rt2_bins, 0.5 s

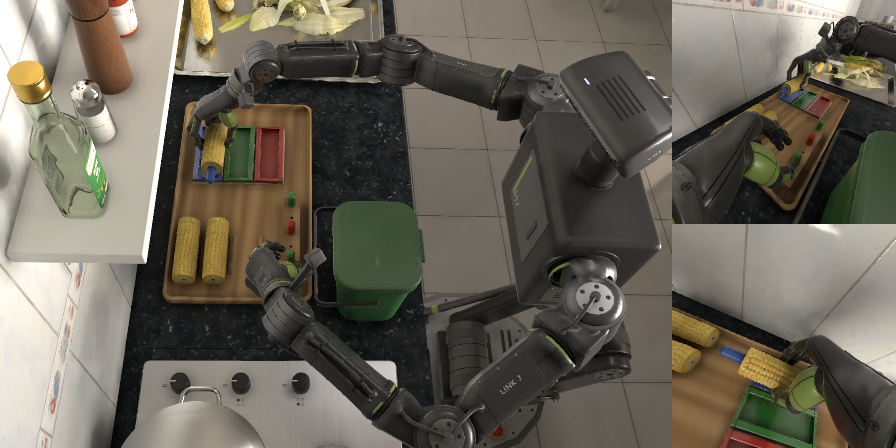R 707 -230 95, -3 26 -97, 100 -4 -4, 38, tips 13 26 124, 23 78 125, 5 80 125, -10 43 56, -22 42 51. L 542 67 134, -35 -56 -75, -82 56 -3, 27, tips 15 -26 124, 24 -67 126, 6 -67 125, -10 -40 66, -21 -39 59. Base. Camera 520 642 1227, -6 -51 -86, -100 -1 7

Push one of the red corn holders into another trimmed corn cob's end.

0 143 114 120 112 115 132 193 128 128 128 128 128 128 128 128 128 128 128 128 128 128 128 119 135 117 141 126 125 184 128 128 128 128 128 128 128 128 128 128 128 128 128 128 128 128 128 128
